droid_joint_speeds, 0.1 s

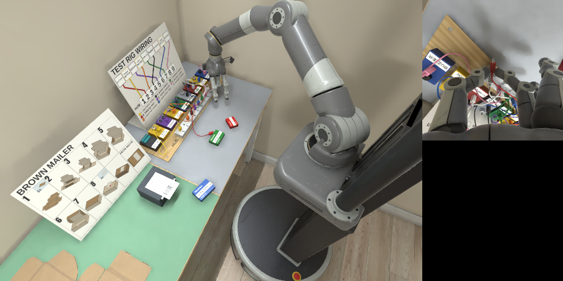R joints 28 60 20 73 -38 60 -169, 701 -191 866, -1 0 -100, -86 51 1, 7, tips 0 -17 176, 30 102 173, 0 14 178, -30 101 173. Torso joints 814. Base. Camera 64 595 1777, 37 -44 -82, -76 -65 0

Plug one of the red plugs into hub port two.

[-0.04, 0.06, -0.05, 0.05, -0.02, -0.21, 0.15, 1.00, 0.000, 0.000, 0.000, 0.000, 0.000, 0.000, 0.000, 0.000, 0.000, 0.000, 0.000, 0.000, 0.000, 0.000, 0.000, 0.00]
